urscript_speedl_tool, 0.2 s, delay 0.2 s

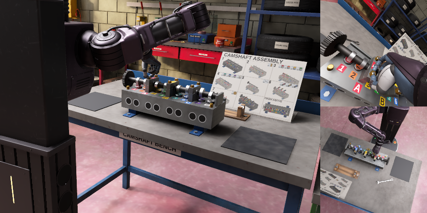R -33 283 1254, 0 100 0, 59 0 81, 2, tips 10 29 90, 16 50 92, 6 36 54, -8 33 49, -18 33 44. Base. Camera 445, 2 31 95, 100 -5 0

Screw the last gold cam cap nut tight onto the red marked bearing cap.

speedl(in_tool([-0.003, -0.001, 0.000, 0.01, -0.01, -0.52]), a=5)
rq_move(255)
set_thumb([0.000, 0.000, 0.000])
set_index([0.000, 0.000, 0.000])
set_middle([0.000, 0.000, 0.000])
set_ring([0.000, 0.000, 0.000])
set_little([0.000, 0.000, 0.000])
set_base([0.000, -0.001, 0.00])
